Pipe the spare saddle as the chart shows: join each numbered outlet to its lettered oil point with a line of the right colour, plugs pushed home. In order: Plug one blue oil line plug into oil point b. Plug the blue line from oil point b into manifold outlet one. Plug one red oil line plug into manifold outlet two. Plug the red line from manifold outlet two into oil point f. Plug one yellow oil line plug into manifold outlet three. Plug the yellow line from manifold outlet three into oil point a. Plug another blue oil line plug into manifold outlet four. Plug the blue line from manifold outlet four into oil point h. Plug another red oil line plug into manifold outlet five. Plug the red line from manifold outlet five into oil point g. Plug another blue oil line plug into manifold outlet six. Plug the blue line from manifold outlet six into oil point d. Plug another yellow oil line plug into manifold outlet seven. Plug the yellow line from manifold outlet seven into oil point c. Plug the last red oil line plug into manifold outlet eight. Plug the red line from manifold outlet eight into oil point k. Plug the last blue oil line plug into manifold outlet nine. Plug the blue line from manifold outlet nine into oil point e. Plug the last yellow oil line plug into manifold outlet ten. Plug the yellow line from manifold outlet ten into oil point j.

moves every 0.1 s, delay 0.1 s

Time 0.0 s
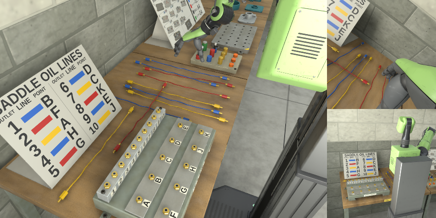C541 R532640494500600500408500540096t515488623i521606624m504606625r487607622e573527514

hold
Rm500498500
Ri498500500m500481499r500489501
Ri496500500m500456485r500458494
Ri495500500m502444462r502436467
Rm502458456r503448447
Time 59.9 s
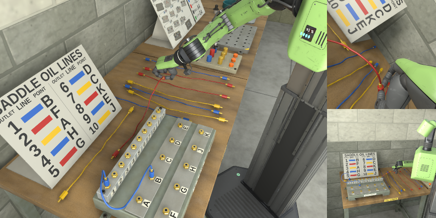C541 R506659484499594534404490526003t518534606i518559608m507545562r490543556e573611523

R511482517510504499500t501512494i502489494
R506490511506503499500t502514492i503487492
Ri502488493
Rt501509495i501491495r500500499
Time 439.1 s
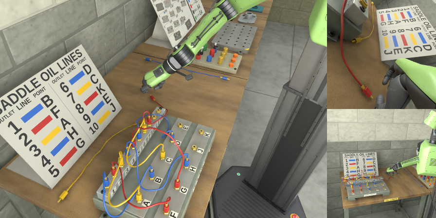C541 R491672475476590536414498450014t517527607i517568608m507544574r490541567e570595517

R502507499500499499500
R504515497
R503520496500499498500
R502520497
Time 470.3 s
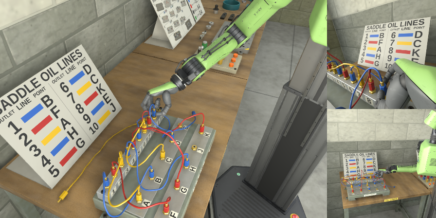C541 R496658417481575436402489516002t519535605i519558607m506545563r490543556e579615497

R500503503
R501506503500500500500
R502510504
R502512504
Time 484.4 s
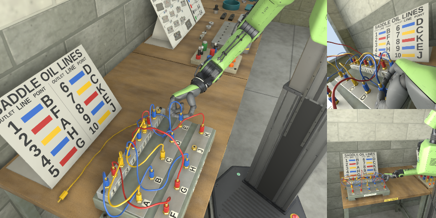C541 R519659414493559419400494504002t518534606i518557607m506545563r489543556e594613505

R500505499500500501500
R500506499
R500506500
R500506500501501500500
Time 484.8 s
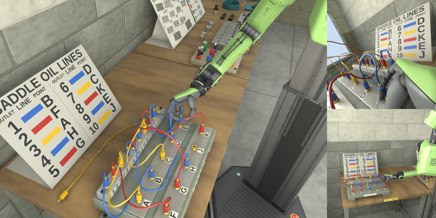C541 R520661414493557418400491503002t518534606i518557607m506545563r489543556e596614503

R500505501506501499500
R500504501510501499500
R500502500512501499500
R501501501513501499500
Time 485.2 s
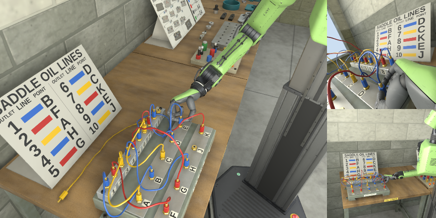C541 R519663414492562422400491503002t519534606i518557608m506545563r489543556e596615502

R501501502514501499500
R501502502513500499500
R501504502508500499500
R501506503
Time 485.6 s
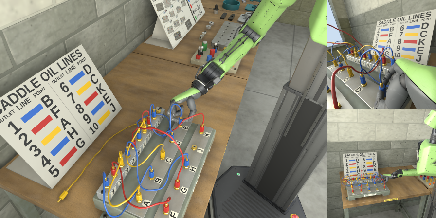C541 R519663414492576435400491503002t519534606i518558608m506545563r489543556e595616500

hold
hold
hold
hold
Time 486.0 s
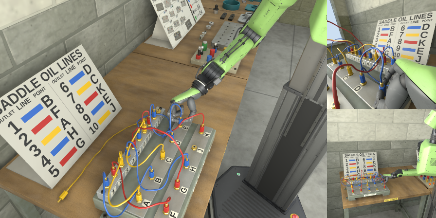C541 R519663414492577437400491502002t520534606i518558608m506545563r489543556e596616500

R501502503497498501500t499519488i505481486
R501501503493497503500
R500502503
R500504503498499501500
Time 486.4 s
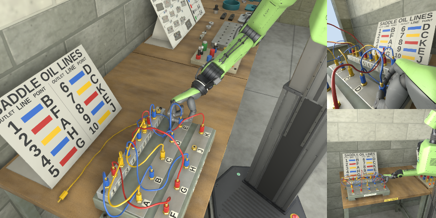C541 R519663414492573433401489500002t520534606i518558608m506545563r489543556e596615501

R501507503
R502511504
R502513504
R502514505
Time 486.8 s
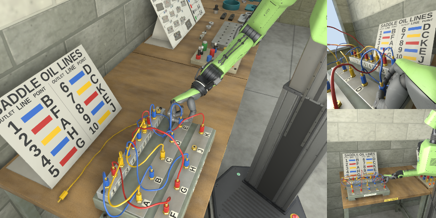C541 R520664414491571430401487499002t520535605i518558607m506545563r489543556e596615501

R502514505t497518490i504480486
R502512505
R502513505t499519489i504480487
R502512505
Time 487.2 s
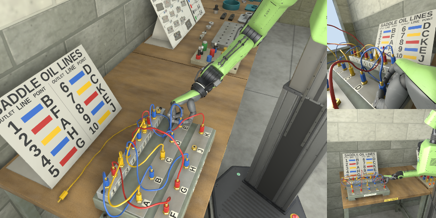C541 R520665414491571430401487499001t521535605i519558607m506545563r489543556e596616500

R501509504502501498500
R500505502
R499502502
R499501502
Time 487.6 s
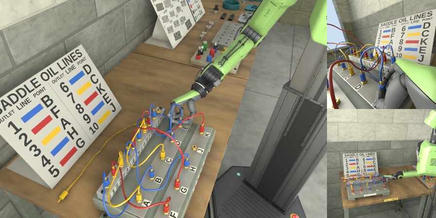C541 R520665415491572431401487500001t522535605i519558607m506545563r489543556e596616500

R500505502
R501509503
R501511504
R501511504
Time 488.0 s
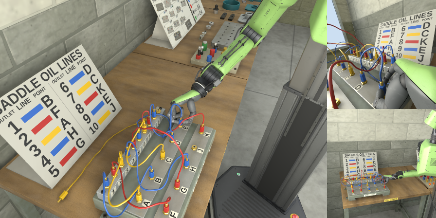C541 R520665415491571431401487500001t521535605i519558608m506545563r489543556e596616500

R501509503
R500506503
hold
hold
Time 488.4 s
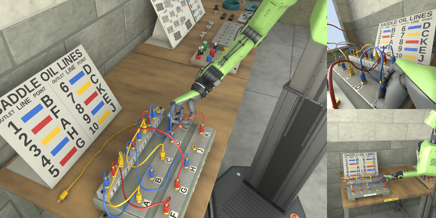C541 R520665415491572431401487500001t522535605i519558607m506545563r489543556e596616500

Rt499514492i503485491
Rt500505498i501494498
Rt500499500i501500500
Rt500498501i500502500
Rt500496502i500503500
Rt499495501i499504499
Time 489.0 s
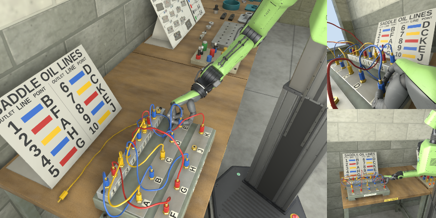C541 R520667415491572431401488500004t522533605i519560608m506545563r489543556e597616500

Rt496487500i498513500m500499505r500498504
Rt495489500m500500506r501497506
Rt496493500m500500506r501498507
Rm500500506r500499506
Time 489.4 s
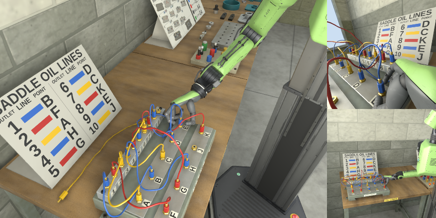C541 R520667415491572431401488500022t518521606i517572608m506544568r490541560e597616500

R500499502t499500500m500499505r500500504
R503492513500499499500r500500503
R507486526501496498500m500500502
R517489538502490497500
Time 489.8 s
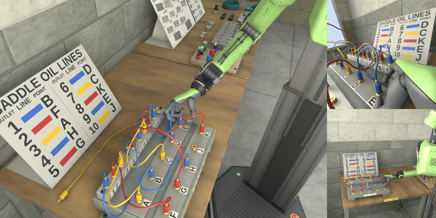C541 R520665419493573432401489499022t517521606i517573608m506543573r490540566e596614503

R523497544504485497500
R511506549511482500500
R493513553517482504500
R482515555520483506500
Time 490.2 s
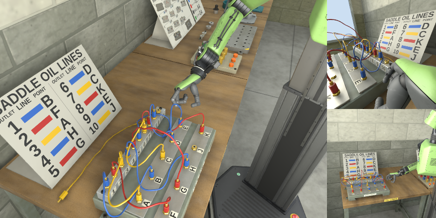C541 R526665439508580441403492476023t517521606i517573608m506544574r490540566e585593522

R478514556521484506500
R478512556521485506500
R478509556520487505500
R479507557520487505500
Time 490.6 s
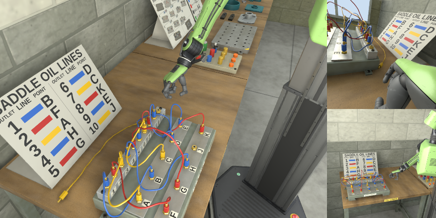C541 R517671464511595470412495452023t517521606i517573608m506544574r490540566e569576527

R480505556520488504500
R481503553518489504500
R483501548517490503500
R487499539514492502500
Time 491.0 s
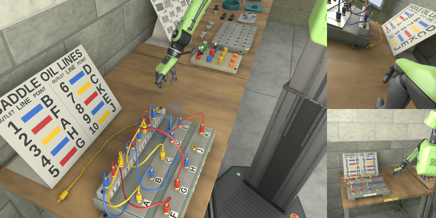C541 R508673489507600498422504437023t517521606i517573608m506544574r490540566e559565526

R491499529510495501500
R495499516506497501500
hold
hold
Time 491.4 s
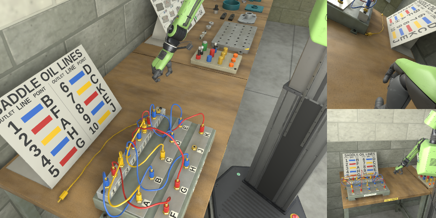C541 R505673500505599511427511433023t517521606i517573608m506544574r490540566e554560524

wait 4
R501500500
hold
hold
hold
B501500504
B505500516
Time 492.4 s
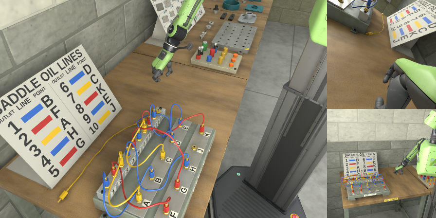C541 R505673500505599511427511433023t517521606i517573608m506544574r490540566e554560524

B510500534
R498500497 B515501551
R498500495 B519501562
R499499496 B521501566
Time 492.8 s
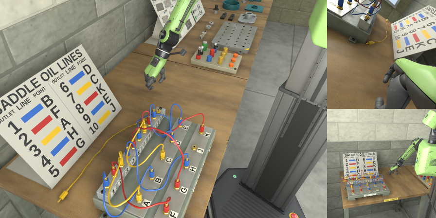C541 R495673481503599512435511425023t517521606i517573608m506544574r490540566e544561514

B520501565
B518501561
B515501550
B511500533
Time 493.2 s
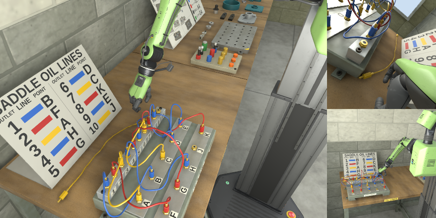C541 R483673445502599513450512414023t517521606i517573608m506544574r490540566e524560487

R501500502 B505500515
R501500504
R501500504
hold
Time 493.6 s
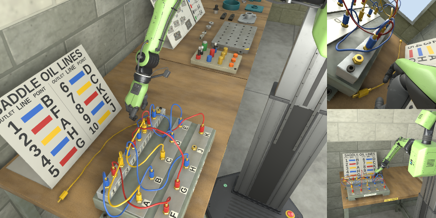C541 R481673438501599513454512412023t517521606i517573608m506544574r490540566e519560477

hold
hold
R502502503499504498500
R504503509498508496500
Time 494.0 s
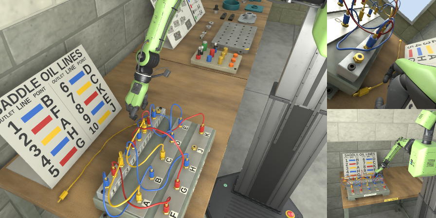C541 R482673438501599512453512412023t517521606i517573608m506544574r490541566e520560478

R505503510498510495500
R505503507498511495500
R504503504498510495500
R504502502498508496500
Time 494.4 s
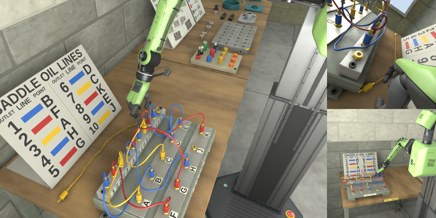C541 R484675442510599508441513420023t517521606i517573608m506544574r490540566e521561479

hold
R501500501
hold
hold
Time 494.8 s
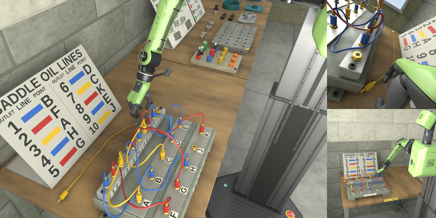C541 R485675442513599506438513423023t517521606i517573608m506544574r490540566e522562480

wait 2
R507504495498501502500
R512510491496502504500
R513513490495503506500
R510514491496502506500
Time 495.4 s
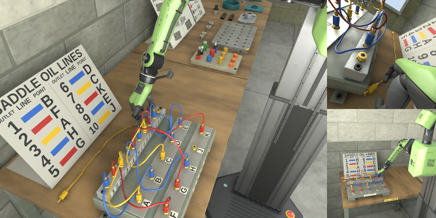C541 R487677440511599503436509424023t517521606i517573608m506544574r490540566e525565483

R506513494497502505500
R503512498498501504500
R501507500
hold
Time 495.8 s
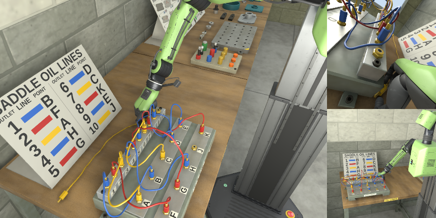C541 R490683437503600499434501425023t517521606i517573608m506544574r490540566e533576487

hold
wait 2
Rt500505500i500495500
R500500500
Ri500495500
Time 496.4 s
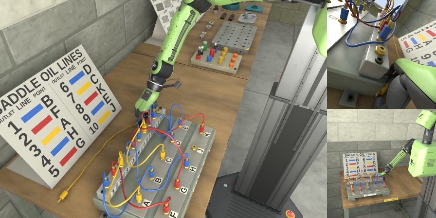C541 R490683437503600498434500425019t517523606i517571608m506544574r490540566e534576487

Rt500502500i500495500
Ri500495500
Rt500502500i500500499
Rt501503500i500501499
hold
